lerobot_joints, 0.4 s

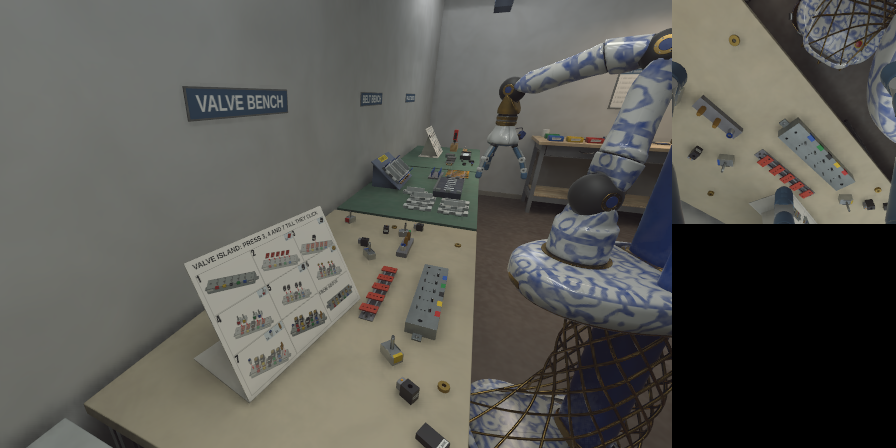R joints -4 -18 -55 121 -16 70 -134, 201 -262 332, 0 0 -100, 0 100 0, 142, tips 0 -82 147, 71 41 147, -71 41 147. Torso joints 594. Base. Camera 675 801 565, 5 -92 -38, -100 -6 1
{"j1.pos": -4.5, "j2.pos": -18.0, "j3.pos": -55.0, "j4.pos": 121.2, "j5.pos": -15.6, "j6.pos": 70.1, "j7.pos": -133.7, "grip.pos": 100, "thumb_x.pos": 0.0, "thumb_y.pos": -81.8, "thumb_z.pos": 146.7, "index_x.pos": 70.7, "index_y.pos": 40.8, "index_z.pos": 146.7, "middle_x.pos": -70.7, "middle_y.pos": 40.8, "middle_z.pos": 146.7, "t1.pos": 593.5, "forward.pos": 0.0, "left.pos": 0.0, "turn_left.pos": 0.0}

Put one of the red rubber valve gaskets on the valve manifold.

{"j1.pos": -4.3, "j2.pos": -18.4, "j3.pos": -54.9, "j4.pos": 121.3, "j5.pos": -15.8, "j6.pos": 70.2, "j7.pos": -133.7, "grip.pos": 100, "thumb_x.pos": 0.0, "thumb_y.pos": -81.8, "thumb_z.pos": 146.7, "index_x.pos": 70.7, "index_y.pos": 40.8, "index_z.pos": 146.8, "middle_x.pos": -70.7, "middle_y.pos": 40.8, "middle_z.pos": 146.8, "t1.pos": 593.5, "forward.pos": 41.8, "left.pos": 2.8, "turn_left.pos": 0.0}
